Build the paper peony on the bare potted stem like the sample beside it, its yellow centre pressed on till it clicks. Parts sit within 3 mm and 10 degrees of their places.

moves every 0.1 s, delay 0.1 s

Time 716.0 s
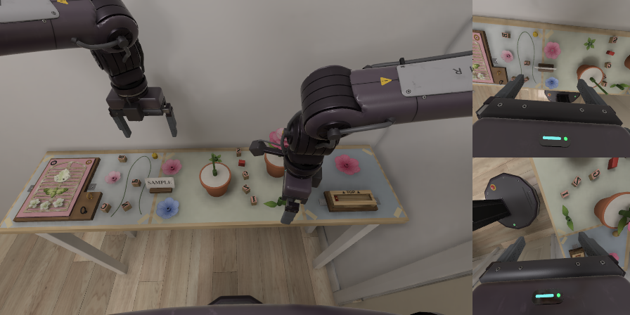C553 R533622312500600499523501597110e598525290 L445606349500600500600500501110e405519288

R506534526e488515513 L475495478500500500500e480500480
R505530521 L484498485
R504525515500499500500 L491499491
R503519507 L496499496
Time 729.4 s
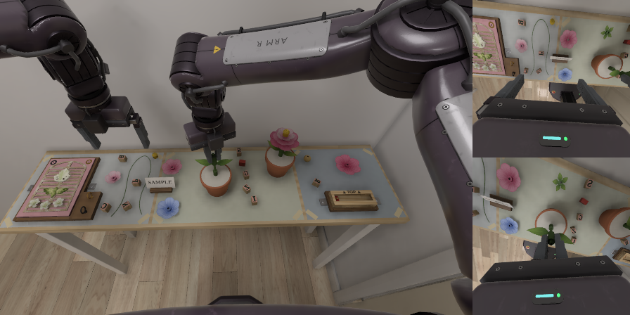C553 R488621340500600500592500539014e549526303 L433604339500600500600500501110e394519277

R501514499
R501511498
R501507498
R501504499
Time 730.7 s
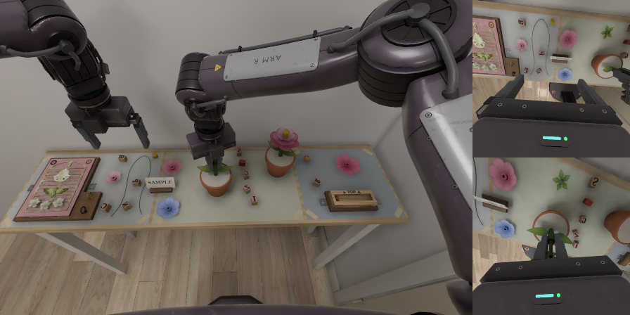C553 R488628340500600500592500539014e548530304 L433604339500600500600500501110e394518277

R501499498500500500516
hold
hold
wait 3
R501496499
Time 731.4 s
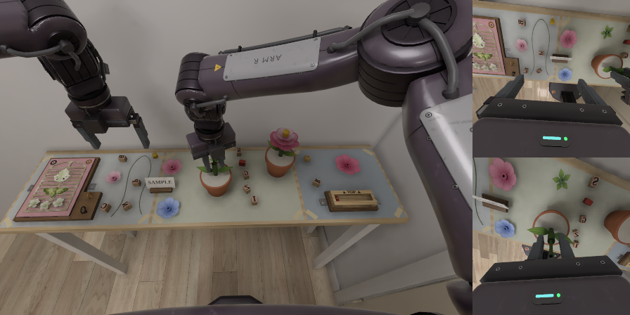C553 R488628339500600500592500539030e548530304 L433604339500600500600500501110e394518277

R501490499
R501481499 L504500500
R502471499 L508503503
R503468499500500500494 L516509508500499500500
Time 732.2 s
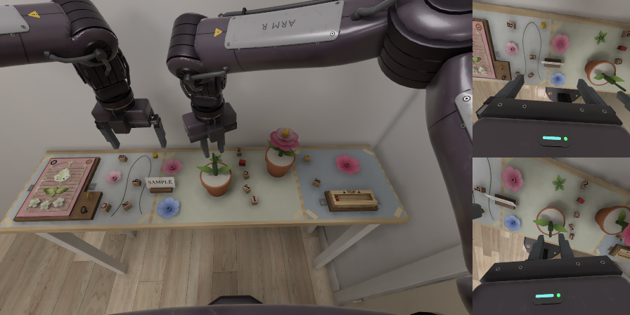C553 R489612339500600500592500539024e551521301 L443611345500600500600500504110e402521286

R544497494500504500500 L539527521501496500500e535515528
R550501495500505500500 L538526521501495500500
R552504496500506500500e542500494 L537527520501495500500e537527525
R551506497500506500500e539501492 L537528520501495500500e538531523
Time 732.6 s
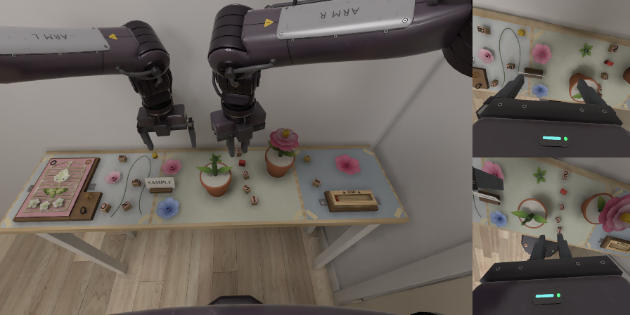C553 R507610337500600500594500533024e568519300 L459623354500600499599500511110e417527298

R550508499500506500500e538504491 L536528521501496500500
R551509500500507500500e535506490 L535527520501496500500
R551510501500507500500 L532527518500496500500e547533511
R550510503500507499500 L526524515e544534507
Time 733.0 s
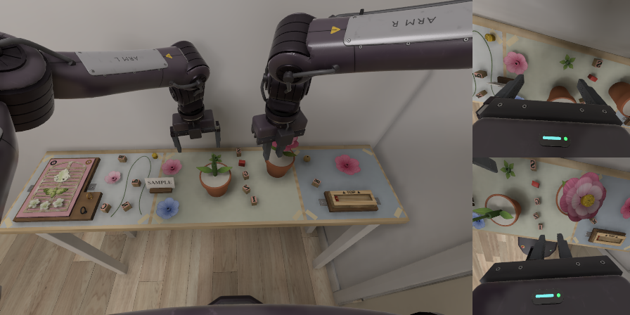C553 R529614337499600500597500524024e586520294 L475636364500600500598500518110e435540306

R549511505500507499500 L520520511501498500500
R548512506500507500500 L512516507
R547513507500507500500 L504514502
R546514510500508499500 L500509500
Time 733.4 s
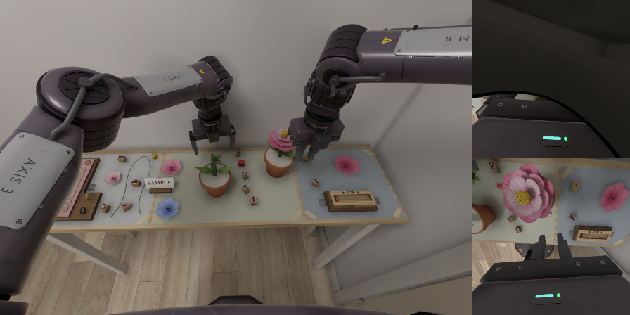C553 R551620339499600500599501513024e599524288 L485646369499600499598501521110e450551307

R545515512500508499500 L498505498
R545516513500507500500 L497502498500500499460e502509499
R544517515500506500500 L498501498500500499460
R542519517500506499500e505521503 L498500498500500500460
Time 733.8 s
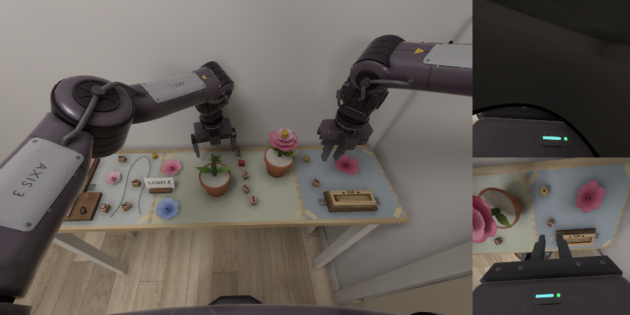C553 R571626344499600500600501502024e607529284 L485649370500600500598500521110e451554307

R541519519501506499500e502522506 L499499498
R539522521501506500500e497524510 L499499497500500500460
R534523523500506500500e490524515 L499499497500500500460
R527524520500505499500e485523518 L498499498500500500460
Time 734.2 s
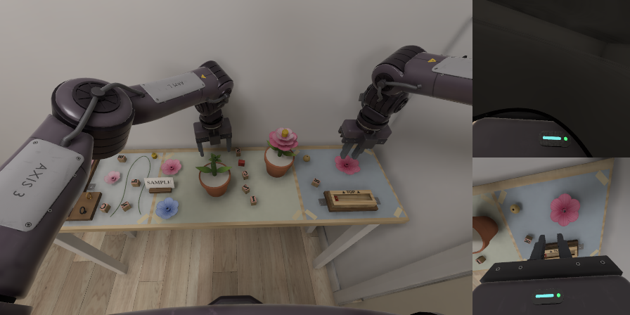C553 R592637354499600500600501491024e607540287 L485649370500600500598500521067e451554307

R518522517501503499500 L498500498500500500468
R510520511
R504515504501501500500
R500510499e493514504
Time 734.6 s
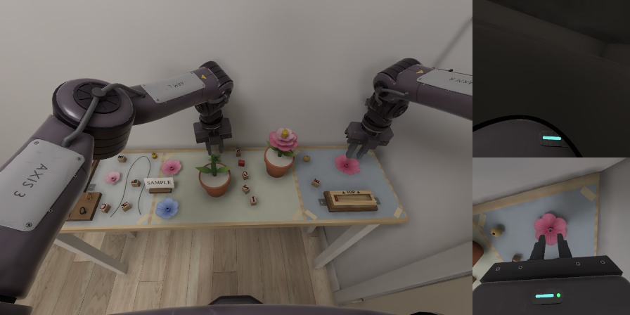C553 R600646360500600500599500487024e604546291 L485650370500600500598500521028e451555307

R499505499
R499502499
hold
hold
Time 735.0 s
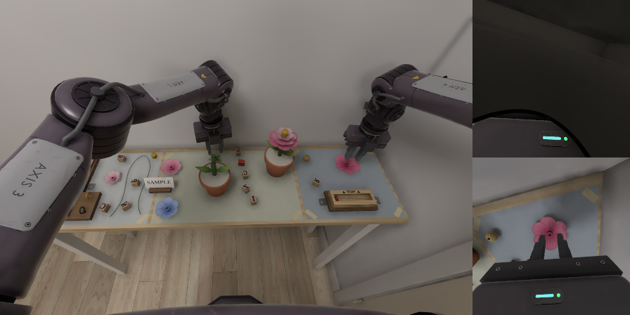C553 R600649361500600500599500487024e603549291 L485649370500600500598500521028e451554307

R499499498
R499499498
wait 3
L498499497
R497499498 L497499496
hold
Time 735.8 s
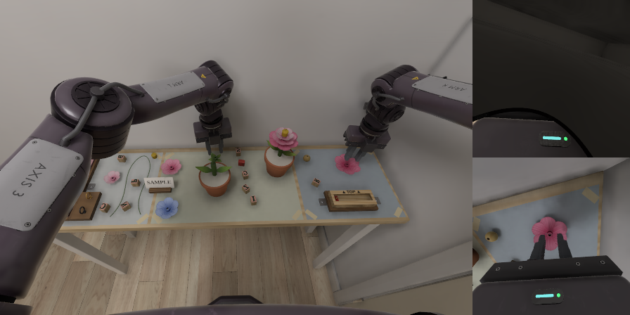C553 R600649361500600500599500487024e604549291 L485649369500600500598500521028e451554307

R498498498 L498499497
hold
hold
L499503496
L499507496
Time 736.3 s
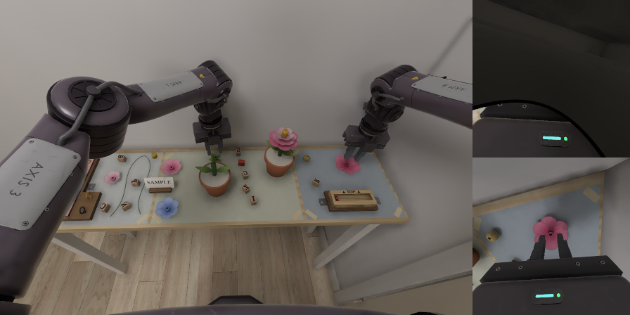C553 R600649361500600500599500487024e604549291 L484649369500600500598500521028e450554307

L498510496
L499510497
L499510497
L499509497
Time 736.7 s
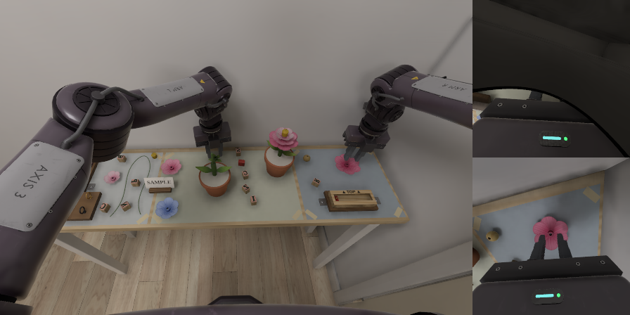C553 R600649361500600500599500487024e604549291 L485653369500600500598500521028e450556307

L498506497
L498503498
L498501498
hold
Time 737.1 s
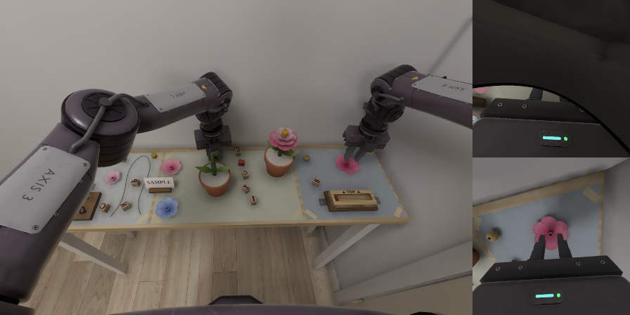C553 R600649361500600500599500487024e604549291 L485656369500600500598500521028e451559307

L498499497500500500484
hold
hold
hold
L499500497
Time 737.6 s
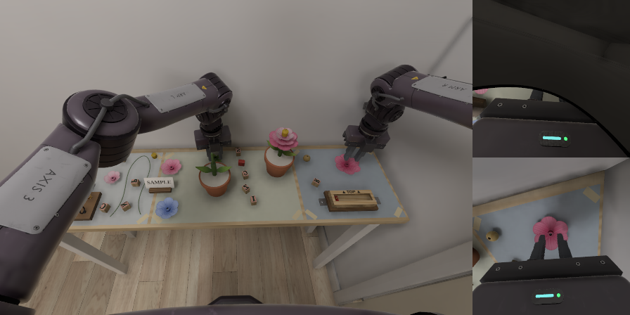C553 R600649361500600500599500487024e604549291 L484656369500600500598500521018e451559307

hold
hold
hold
L499493497
L499484497
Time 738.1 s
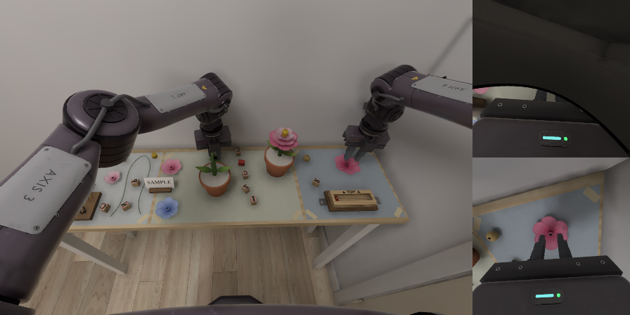C553 R600649361500600500599500487024e604549291 L485656368500600500598500521014e452559307

L498470497500501500500
L499458495500503500500
L499451492500504500500e488468501
L499448489500505500500
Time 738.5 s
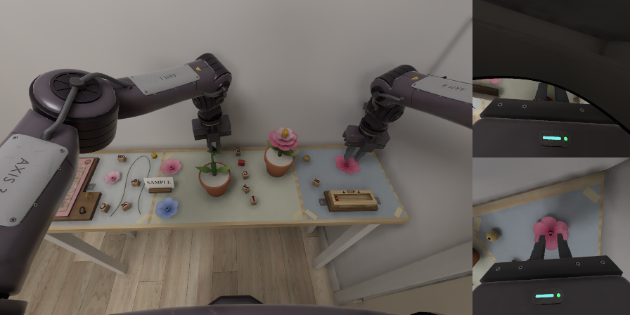C553 R599649360500600500599500487024e604549291 L485642368500600500598500518014e447551307

L500447485500505500500
L500449480500506500500e487464493
L501453474499506500500e487460489
L501457468499505500500e487464488
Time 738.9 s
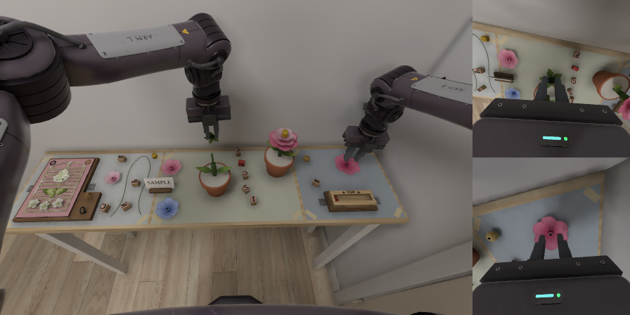C553 R600650360500600500599500487024e604549291 L485620361500600501600500509014e439535305

L502465462499505500500e484468486
L502475459499504499500e484474486
L502488462499503500500e486485490
L501499470500502500500e490497496
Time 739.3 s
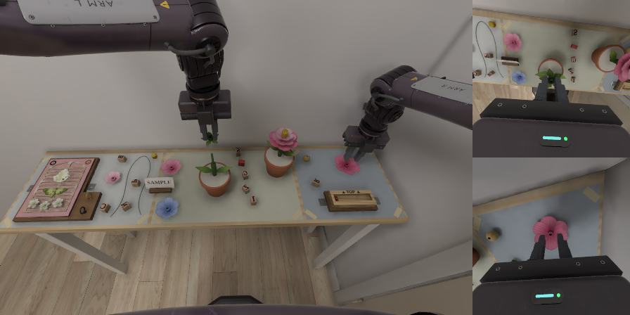C553 R600649361500600500599500487024e604549292 L486606345500600500600500503014e430520299

L501507482e495503500
L500510492499501500500
R499499499 L499508497
L499504499
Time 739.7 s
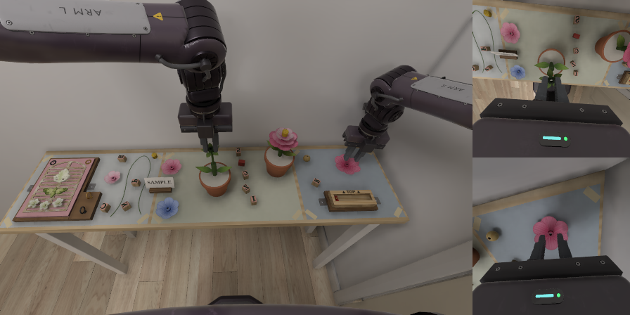C553 R600649361500600500599500487024e604549292 L486609339500600500600500501014e426519298

L499502499
hold
hold
hold
hold
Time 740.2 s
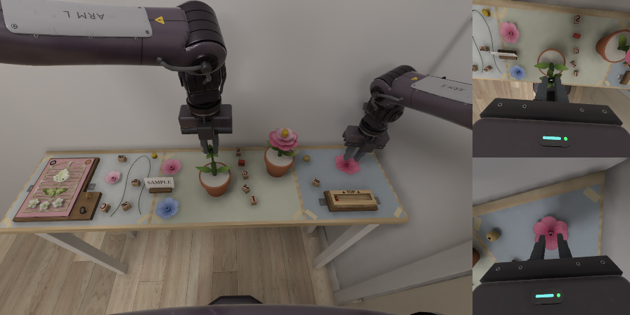C553 R600649361500600500599500487024e604549292 L486610339500600500600500500014e427520298

hold
L500500499
hold
hold
L499499499
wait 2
L498501500
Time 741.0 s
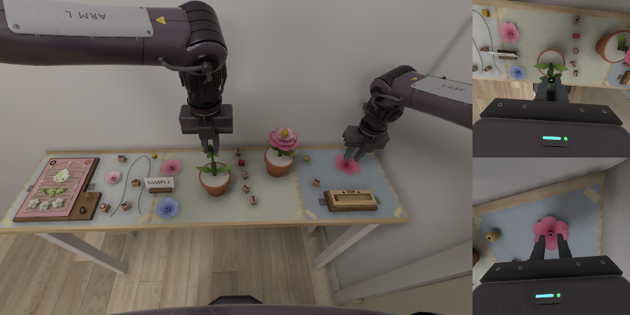C553 R600649361500600500599500487024e604549292 L487610339500600500600500501014e427520298

L498503501
L498504500
L499503499
L499503499
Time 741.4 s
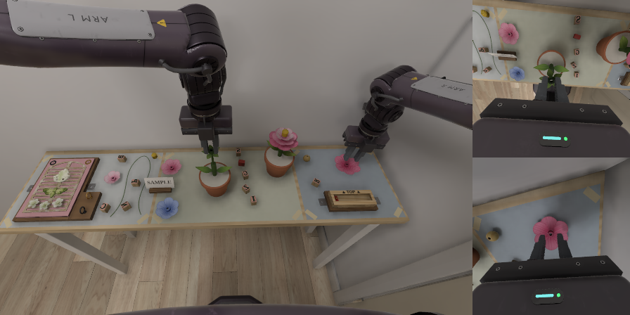C553 R600649361500600500599500487024e604549292 L486611340500600500600500500014e427521299

L499503498
L499503498
L499503499
L499505499
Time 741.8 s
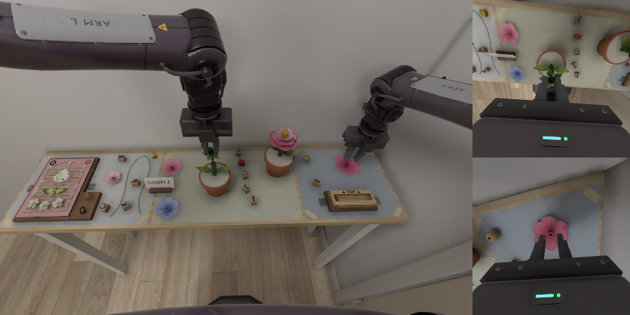C553 R599649361500600500599500487024e604549292 L486613340500600500600500501014e427522299

L499508499
L499511499
L499513499
L499513499
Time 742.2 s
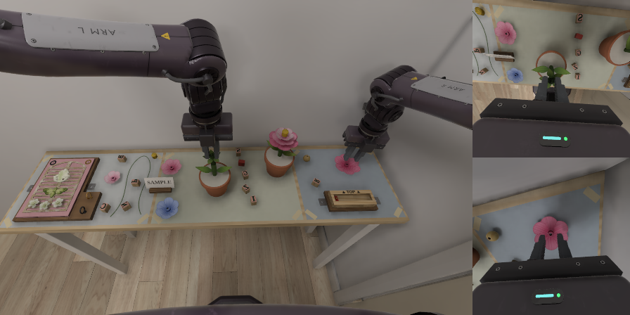C553 R600649361500600500599500487024e603549292 L486617340500600499600500500014e427524300

L499512499
L499509499
L499506499
hold
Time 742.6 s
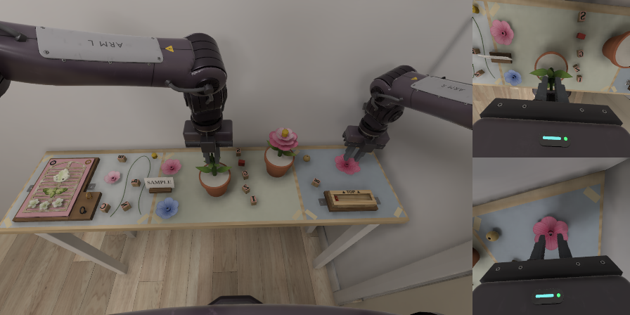C553 R599649361500600500599500487024e603549292 L486622339499600499600501500014e427527301

hold
hold
L499499499501500499516
hold
L499499499500500500500
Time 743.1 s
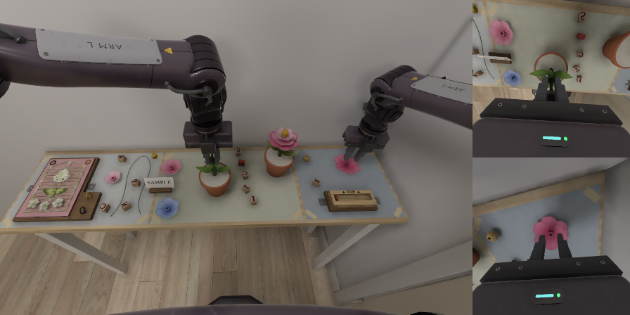C553 R599649361500600500599500487024e603549292 L486622340500600500600500500014e427527301

hold
hold
hold
hold
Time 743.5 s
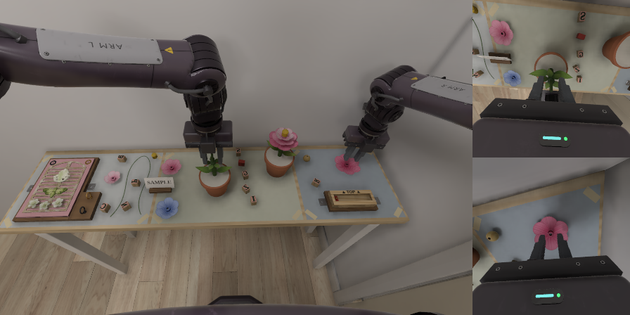C553 R599649361500600500599500487024e603549292 L486622340500600500600500500030e427527301

hold
L499496499
L499490499
L499480499500500500540e502490497
L498469498500501500540e502483494
L495465500500502500540e500482492
